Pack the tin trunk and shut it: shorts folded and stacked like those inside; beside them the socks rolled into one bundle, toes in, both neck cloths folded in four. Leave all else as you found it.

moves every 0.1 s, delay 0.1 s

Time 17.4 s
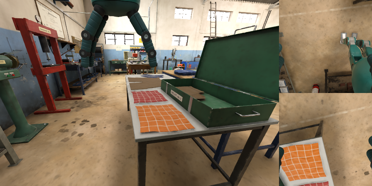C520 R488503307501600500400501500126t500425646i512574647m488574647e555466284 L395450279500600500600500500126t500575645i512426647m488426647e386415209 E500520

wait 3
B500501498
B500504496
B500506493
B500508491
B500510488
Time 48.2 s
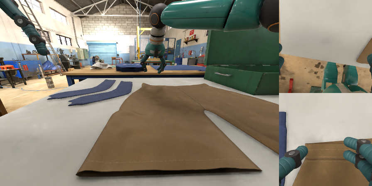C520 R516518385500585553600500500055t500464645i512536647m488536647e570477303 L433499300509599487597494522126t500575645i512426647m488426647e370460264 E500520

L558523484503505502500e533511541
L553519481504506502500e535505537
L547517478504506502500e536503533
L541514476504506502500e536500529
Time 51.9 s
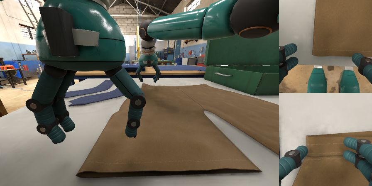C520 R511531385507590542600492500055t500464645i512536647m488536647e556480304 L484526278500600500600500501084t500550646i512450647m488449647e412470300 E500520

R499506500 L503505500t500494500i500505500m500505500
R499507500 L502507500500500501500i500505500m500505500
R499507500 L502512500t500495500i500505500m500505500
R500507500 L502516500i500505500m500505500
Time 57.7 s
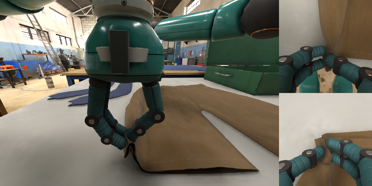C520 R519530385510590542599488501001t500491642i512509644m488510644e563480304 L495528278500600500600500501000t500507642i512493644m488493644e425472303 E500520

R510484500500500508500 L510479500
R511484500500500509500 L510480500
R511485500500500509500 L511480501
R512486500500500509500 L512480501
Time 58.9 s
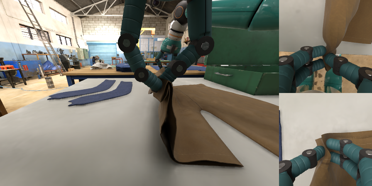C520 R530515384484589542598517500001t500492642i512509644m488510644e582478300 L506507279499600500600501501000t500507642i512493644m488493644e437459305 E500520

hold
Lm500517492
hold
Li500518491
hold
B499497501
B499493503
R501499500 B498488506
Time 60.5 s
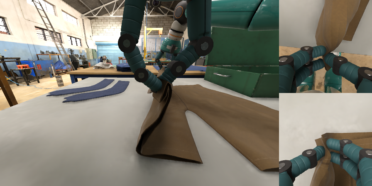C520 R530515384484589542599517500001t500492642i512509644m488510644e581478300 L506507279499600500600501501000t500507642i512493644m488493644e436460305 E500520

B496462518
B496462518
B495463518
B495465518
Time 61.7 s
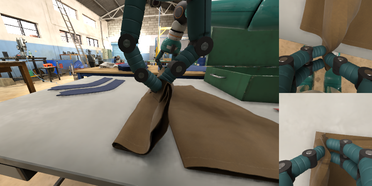C520 R530515384484589542599517500001t500492642i512509644m488510644e581478300 L506507279499600500600501501000t500507642i512493644m488493644e437459305 E500520

hold
hold
hold
hold
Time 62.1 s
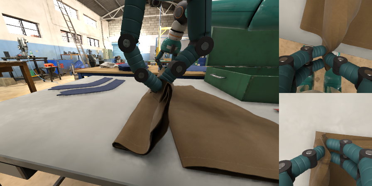C520 R530515384484589542599517500001t500492642i512509644m488510644e582478300 L506507278499600500600501501000t500507642i512493644m488493644e437459304 E500520

hold
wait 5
L500499500
R501499500500501501500 L501495501e501492499
R502498499500502501500 L502489501500501500500e499485499
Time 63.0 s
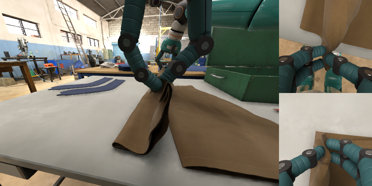C520 R530515384484589542599517500001t500492642i512509644m488510644e582478300 L506507278499600500600501501000t500507642i512493644m488493644e437459304 E500520

R503498499501503501500 L504482502500502500500e499478498
R504497499501504502500 L504478502500503500500e502478497
R505496499501504503500 L505475503
R505498498500505503500 L505475503500502500500
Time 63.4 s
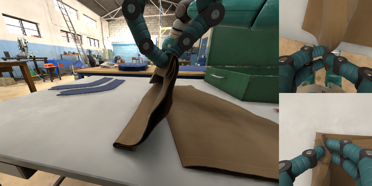C520 R531514384484588544598520495001t500492642i512509644m488510644e584478300 L508499280499600500600501497000t500507642i512493644m488493644e438451304 E500520

R504497499501505502500 L505475502500503499500
R504496499501504502500 L504477502500503499500e503481495
R504497499501503502500 L504480502500502500500e501477494
R503498499500502501500 L503486501500501500500e500482495
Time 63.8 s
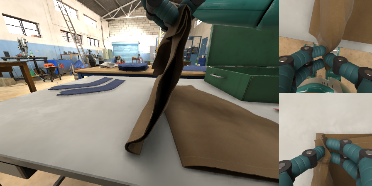C520 R533512383484587546597523489001t500492642i512509644m488510644e586479299 L510489281500600500600500494000t500507642i512493644m488493644e439444302 E500520

R501500500500502501500 L501493501e501491497
hold
R500501500500500500500 L500500500
hold
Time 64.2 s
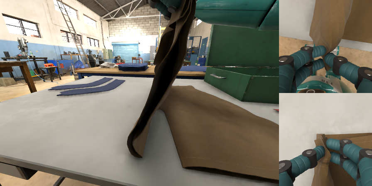C520 R533513383484587547596524487001t500492642i512509644m488510644e587479298 L510486281500600500600500493000t500507642i512493644m488493644e439440301 E500520

hold
hold
hold
hold
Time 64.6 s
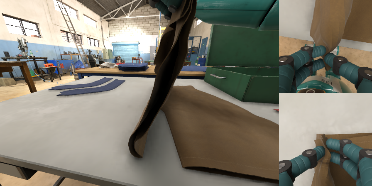C520 R534513383484587547596524488001t500492642i512509644m488510644e587479298 L510486281500600500600500493000t500507642i512493644m488493644e439440301 E500520

hold
R499499500
L499500501 B500499500
R498500500 L497500501 B500498501
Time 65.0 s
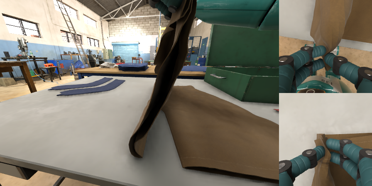C520 R533512383484587547596524488001t500492642i512509644m488510644e587479298 L510486281500600500600500493000t500507642i512493644m488493644e439440301 E500520

R498500500 L496500501 B499496501
R497500501 L496500500500501500500 B499495501
R496500501 L496499500 B499494502
R495500501500501500500 L494499501 B499493502
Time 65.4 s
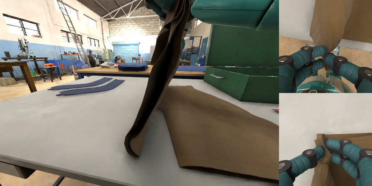C520 R532513383484587547596524488001t500492642i512509644m488510644e586479299 L509486281500600500600500493000t500507642i512493644m488493644e437440301 E500520

R495500501 L492500501 B499492502
R494500500 L492500501 B499491502
R493500500 L492500501500501500500 B499490503
R492499501500501500500 L491500501 B498489503
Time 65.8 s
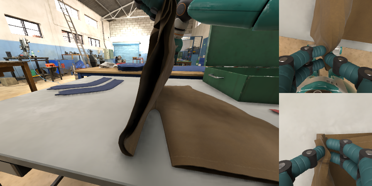C520 R530513384485587547596524487001t500492642i512509644m488510644e584479299 L505486282500600500600500492000t500507642i512493644m488493644e434440301 E500520

R492499502 L490500501 B498488504
R492500501 L489499502 B498487504
R491501501 L488500502500501500500 B498487504
R491500502500501500500 L487500502 B498486504
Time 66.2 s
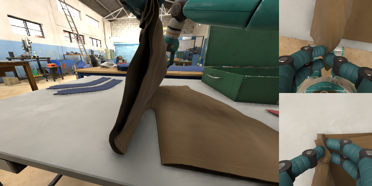C520 R526513384485587547596524486001t500492642i512509644m488510644e581479300 L501486283500600500600500491000t500507642i512493644m488493644e430441301 E500520

R490499502 L487500502500501500500 B498485504
R489500501500501500500 L487499502 B498485504
R489501501 L487500502499501501500 B497484504
R489500502500501500500 L486500503 B497484504
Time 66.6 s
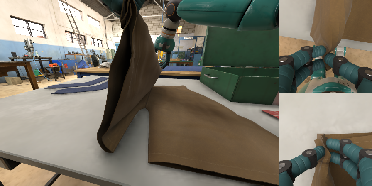C520 R522513385486587547596524484001t500492642i512509644m488510644e577479302 L495486284500600500599500490000t500507642i512493644m488493644e423442300 E500520

R489499502 L486500502500501500500 B498483505
R489500502500501500500 L485500502 B498483505
R489500502 L485500503500501500500 B497483505
R489500502500501500500 L486499503 B497484505
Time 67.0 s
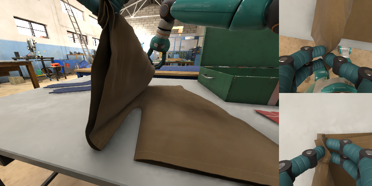C520 R517513386486587547596524483001t500492642i512509644m488510644e572478303 L489486285500600500599500489000t500507642i512493644m488493644e417443299 E500520

R488499502 L485499502500501500500 B498483505
R488500502500501500500 L485500503500501500500 B498483504
R490500502 L486500504 B498483504
R490500502500501500500 L487500503500501500500 B497484505
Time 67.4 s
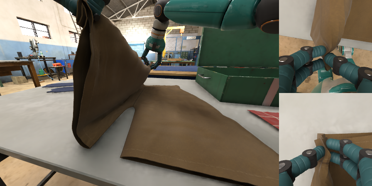C520 R512513387487587547595524482001t500492642i512509644m488510644e567478303 L482486286500600500599500487000t500507642i512493644m488493644e410445296 E500520

R489500502 L486500502 B497484505
R489500502500501500500 L486500502500501501500 B498485504
R490500502 L487500503500501501500 B498485504
R491500502500501500500 L488500503500501500500 B498486504
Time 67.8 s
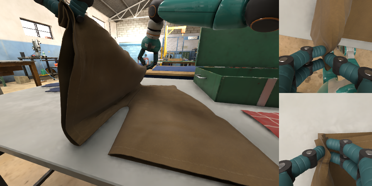C520 R508512388488587547595524481001t500492642i512509644m488510644e562477304 L477486287499600500599501486000t500507642i512493644m488493644e404446294 E500520

R491500501501501500500 L488499502 B498486504
R491500502 L489499502500501500500e487499493 B498487504
R492501502500501500500 L490500503 B498488503
R492500502 L490500503500501500500 B498489503
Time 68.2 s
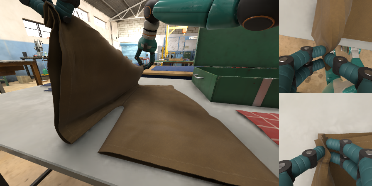C520 R504513388488587548595524480001t500492642i512509644m488510644e558476304 L472486288500600500599500485000t500507642i512493644m488493644e399446291 E500520

R493499501500501500500 L491500502 B498489503
R493499501 L492500501 B499490503
R495500501 L493500501 B499491502
R495501502 L494500502 B499493502
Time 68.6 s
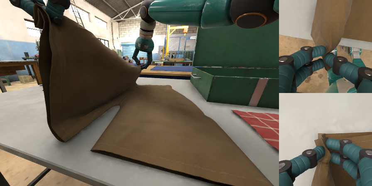C520 R501512389489587548595524479001t500492642i512509644m488510644e554475304 L468486289500600500599500484000t500507642i512493644m488493644e396447289 E500520

R495500501 L494500501500501500500 B499494502
R496499500500501500500 L495499501 B499495502
R498500501 L497499501 B499496501
R499500501 L498500501 B500497501
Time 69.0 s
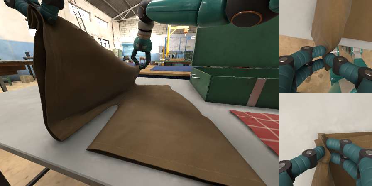C520 R499512389489587548595524478001t500492642i512509644m488510644e552475304 L466486290500600500599500483000t500507642i512493644m488493644e394447287 E500520

L498500500
R499500500
hold
hold
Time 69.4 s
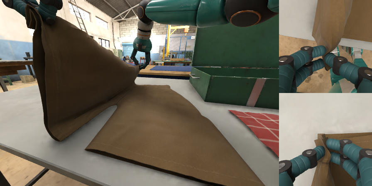C520 R499513389489587548595524478001t500492642i512509644m488510644e552474304 L465486290500600500599500483000t500507642i512493644m488493644e393447287 E500520

hold
hold
R503500499500500501500 L505501498
R506501498501501503500 L511501496500501500500e508493504
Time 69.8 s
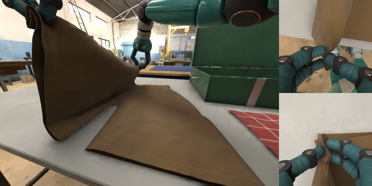C520 R499513389489587548595524478001t500492642i512509644m488510644e552474304 L465486290500600500599500483000t500507642i512493644m488493644e393447287 E500520

R510502498501502505500 L519501494500502500500e515489507
R512503498501502507500 L524502493500502500500e521489510
R513503497502501507500 L525503493500502500500
R513504497502502507500 L524504492500502500500
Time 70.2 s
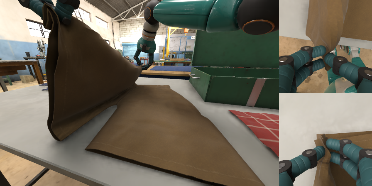C520 R503513388483585550592532476001t500492642i512509644m488510644e559478304 L474487287500600500598500481000t500507642i512493644m488493644e399444290 E500520

R513504497501502507500 L524505492500502500500
R512504497501501507500 L524506492500502500500
R512505497501501507500 L523508493
R512505497501501508500 L523510493500501499500
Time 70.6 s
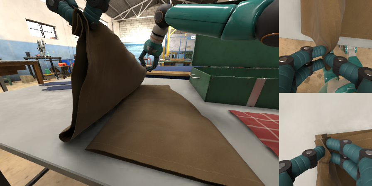C520 R508515387476582552588541475000t500492642i512509644m488510644e569484302 L484490284499600500597501478000t500507642i512493644m488493644e410443296 E500520

R511506497501501508500 L522511492500502499500
R511506497501501507500 L521513492
R511507497501501507500 L521514493500501500500
R511507497502501507500 L520515494500501500500
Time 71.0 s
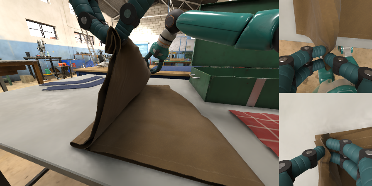C520 R513518386468578553582551474000t500492642i512509644m488510644e577489299 L493495281500600500597500476000t500507642i512493644m488493644e421445300 E500520

R511508497501500507500 L519516494500502500500
R511507497501500506500 L518517494
R510507497501499505500e514506493 L517519494500501500500
R510507498501499504500 L516520494500502500500
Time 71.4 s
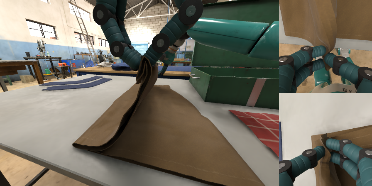C520 R517521384461574555577559475000t500492642i512509644m488510644e584495295 L502502278500600500597500474000t500507642i512493644m488493644e430448302 E500520

R509508498500499504500 L515520494
R509509498500500504500 L515520495501502499500e516508502
R509510498500500504500 L515521495
R508509497501499504500m500482492 L514520495500502500500
